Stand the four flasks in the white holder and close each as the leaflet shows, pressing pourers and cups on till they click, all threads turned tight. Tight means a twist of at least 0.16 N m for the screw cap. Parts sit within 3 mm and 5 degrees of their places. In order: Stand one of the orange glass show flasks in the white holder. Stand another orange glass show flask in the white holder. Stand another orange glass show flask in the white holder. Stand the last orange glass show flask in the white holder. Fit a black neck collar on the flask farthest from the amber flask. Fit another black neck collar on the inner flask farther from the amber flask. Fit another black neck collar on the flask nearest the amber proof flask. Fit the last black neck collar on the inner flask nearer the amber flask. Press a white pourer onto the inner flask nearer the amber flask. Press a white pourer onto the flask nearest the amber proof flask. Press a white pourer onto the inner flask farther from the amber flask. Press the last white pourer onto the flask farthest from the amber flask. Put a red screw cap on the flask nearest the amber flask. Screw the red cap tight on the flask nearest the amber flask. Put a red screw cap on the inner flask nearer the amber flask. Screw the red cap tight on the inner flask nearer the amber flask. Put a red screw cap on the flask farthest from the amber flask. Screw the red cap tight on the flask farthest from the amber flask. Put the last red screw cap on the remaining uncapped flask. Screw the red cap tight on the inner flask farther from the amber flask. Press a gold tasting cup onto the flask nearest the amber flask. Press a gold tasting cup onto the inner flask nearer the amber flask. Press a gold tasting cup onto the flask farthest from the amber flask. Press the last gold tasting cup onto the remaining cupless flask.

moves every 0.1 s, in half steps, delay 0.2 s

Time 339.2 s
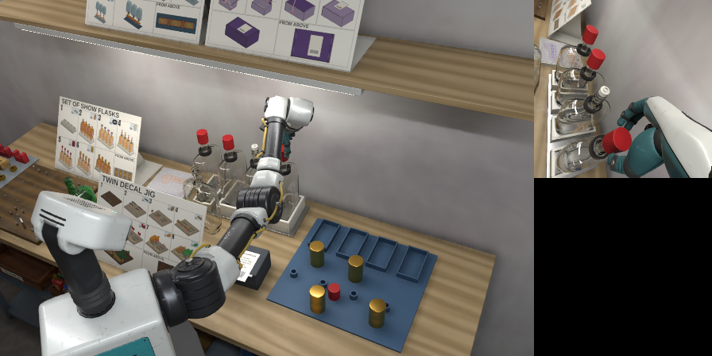C540 R491754584500600500459500591043t515518624i524576625m506576625r490540566l479539559e475726491

R500496496t500504500i500496500m500495500
Rt500504500i500496500m500495500
Rt500499500i500496500m500501500
R497496495t500503499i500501500m500499499
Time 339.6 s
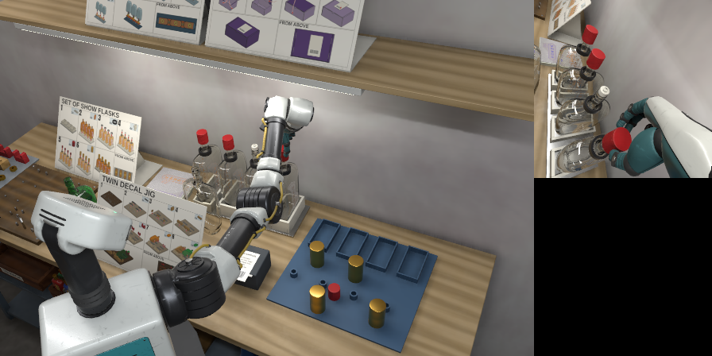C540 R491754584500600500459500591032t515523625i524571625m506570625r490540566l479539559e475726491

Rt501515497i499496499m500494498r500500498l500500499
Rt502523494i499492498m500489497r500500497l501500497
Rt501521494i499491498
Rt501521494i499490497m499489496r500500497
Ri499489498m499488496r500500497l500500498
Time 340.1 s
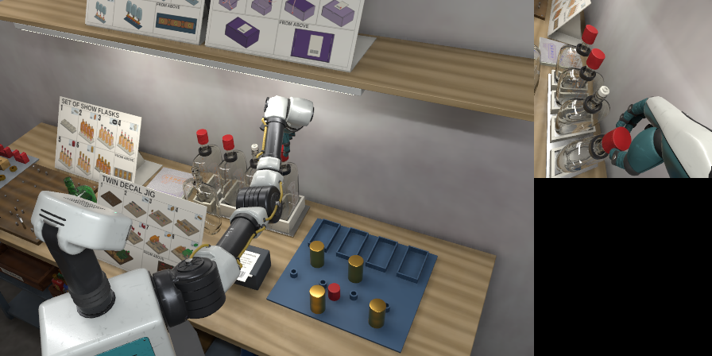C540 R491754584500600500459500591029t516525624i523569625m506569625r490540564l479539558e474726491

R499498494t502521494l500500498
R499500494t502522493r500500497l500501498
R500502496499522498500t502523493i498489497l500501498
R498502497499552498500t502525492i498488497m500487496r500501497l500501498
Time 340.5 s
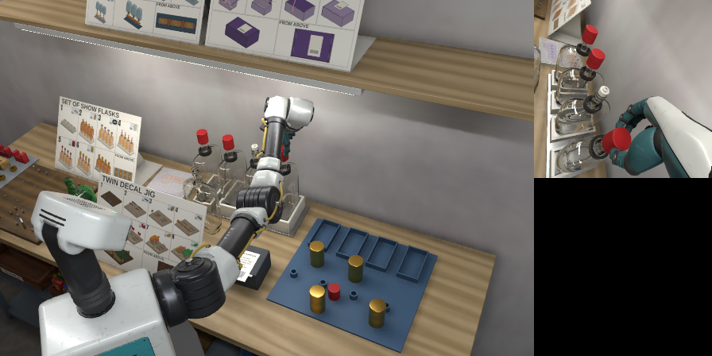C540 R491754584500600500459500591028t515525624i524569625m506568625r491540560l479540554e475726491

R497502495500576500500t503528491i498487496m500486495l500501498
R497502495500590500500t503528490l500501498
R498502497500596500500r499501499
R496502498500598500500r499501499
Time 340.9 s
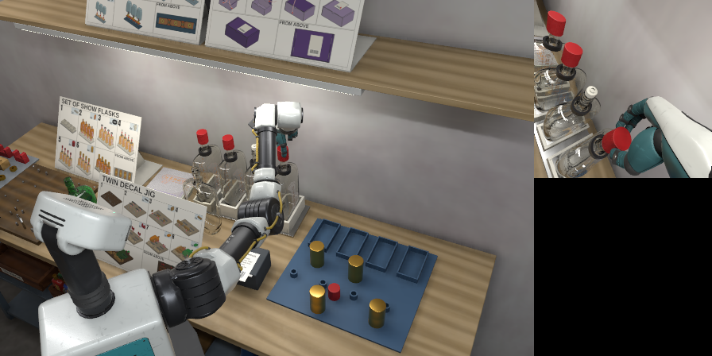C540 R491754584500600500495500600028t515525624i523568625m506568625r491541558l478541552e475735489

R496502498499598498500
R498502497499598498500
R498500497499592498500r500502499
R498500497499574498500
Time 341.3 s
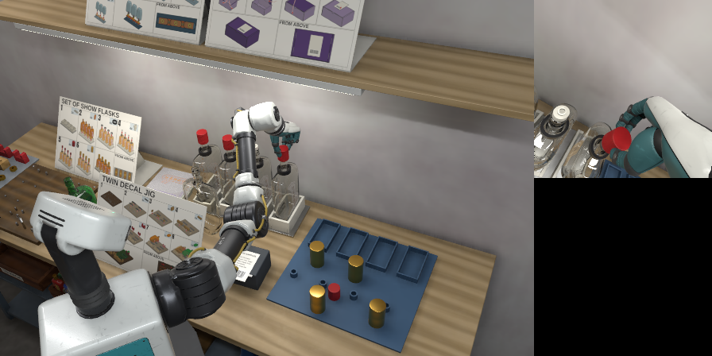C540 R491754584500600500558500581028t515525624i524568625m506568625r490542557l478542551e465739490

R498500497499558498500
R500500496500550500500
R499500494500542500500
R497500495500526500500
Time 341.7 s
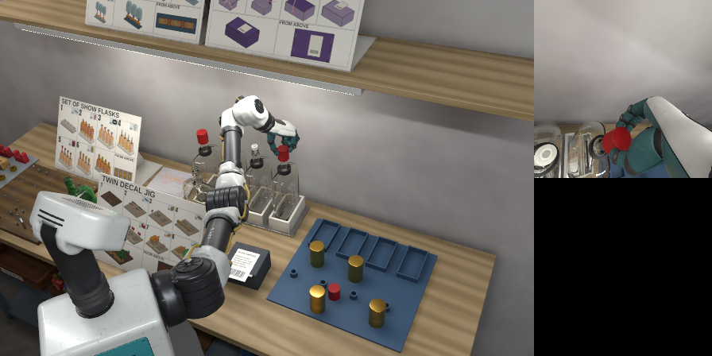C540 R491754584500600500590500544028t515525624i524568625m506568625r490543556l478542551e454729495

hold
hold
Rt503527491
R497498495t502513497i499494499m500493498
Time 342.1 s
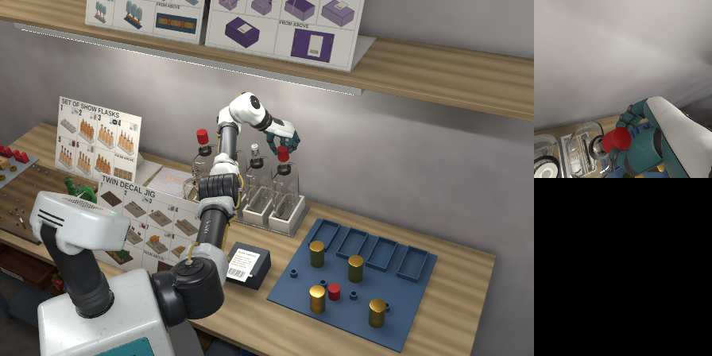C540 R491754584500600500595500530028t515525624i524568625m506568625r490543556l478542551e451720498

R497496495t500499500i500501500m500501500
Rt500498500i500502500m500502500
R500496496500498500500t500497500i500505500m500505500
R500496496500484500500t500494500i500507500m500507500r500498502l500499501
R499494494500466500500t500494500i500505500r500497504l500499503
R499494494500456500500t500496500i500502500m500503500r500498507l500499503
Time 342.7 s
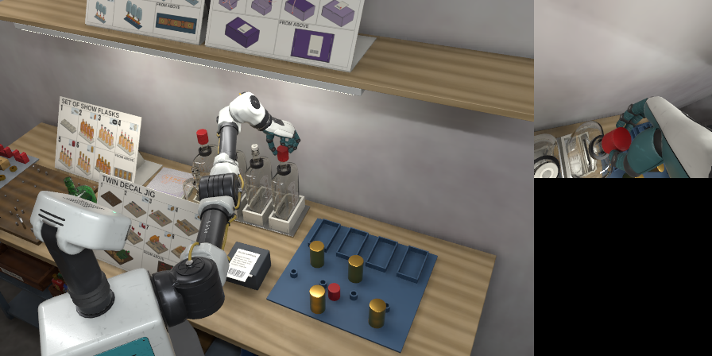C540 R491754584500600500595500530034t515522624i524571625m506571625r490543556l478542551e450720498

R499494494500452500500t500499500l501499505
R500496496500438500500r500500503
R500496496500420500500t500501500r500500502l500500503
R500496496500406500500r500500502l500500502
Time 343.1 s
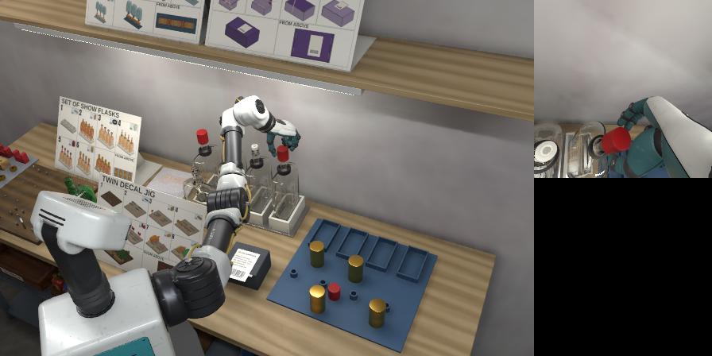C540 R491754584500600500584500555044t515517624i524576625m507576625r490541562l478540555e455732495

R498494497501404502500r500500502
R498494497501402502500r500500502
R498494497501402502500l500500501
R498496497501410502500
